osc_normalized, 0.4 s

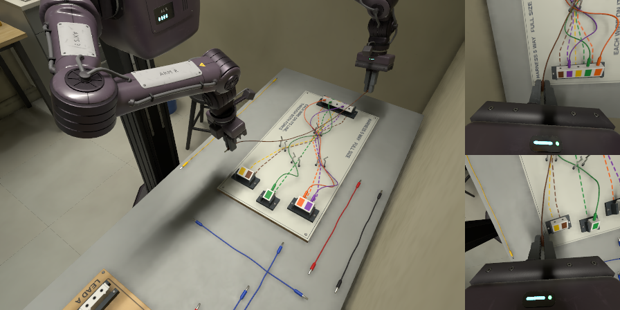R 368 -71 137, 4 16 -99, 97 -23 0, 6. L 612 433 137, 18 -22 -96, -96 19 -22, 6. Base. Camera 735 -578 772, -39 55 -74, 82 57 -1

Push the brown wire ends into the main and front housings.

[0.074, 0.065, -0.187, 0.104, -0.009, 0.062, 1.00, -0.043, -0.065, -0.186, -0.093, 0.075, 0.039, 0.99, 0.000, 0.000, 0.000]
